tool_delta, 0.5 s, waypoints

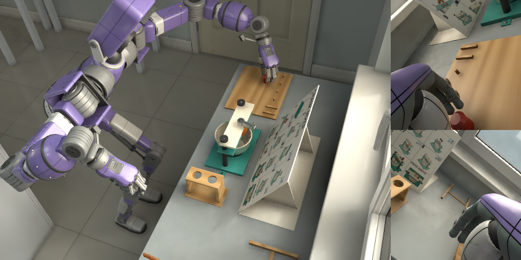R -277 1034 702, 0 100 0, 95 0 -30, 40, tips 15 19 124, 23 74 125, 6 74 125, -10 40 66. L 203 1247 1390, 0 100 0, -38 0 92, 34, tips 15 -22 124, 24 -71 126, 6 -72 126, -10 -40 66. Base. Camera 1287, -6 75 66, 100 8 0

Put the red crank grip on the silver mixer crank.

R499501500500500500501t500500499i501500500m500500500r500500500 L501500503500499501481t500492500i500512500m500512500r500500500 B500500500
